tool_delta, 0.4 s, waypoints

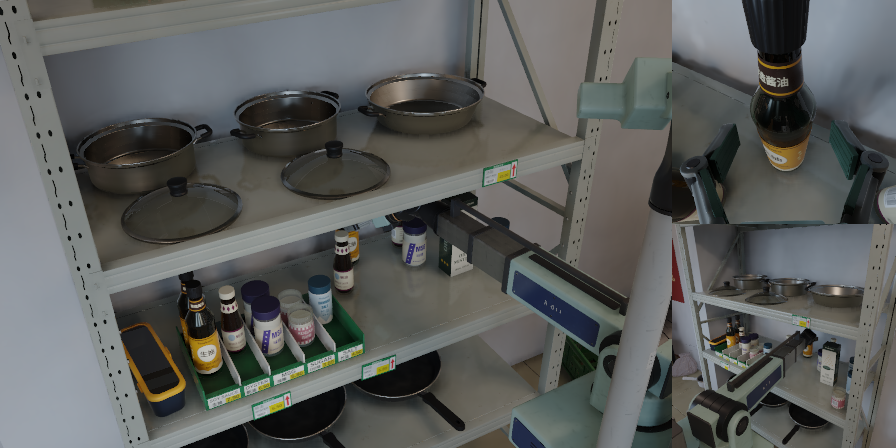R 11 926 1583, -73 47 50, 56 0 83, 86. Base. Camera 1075, -2 51 86, 100 5 0

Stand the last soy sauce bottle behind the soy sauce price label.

R499500539500500500490
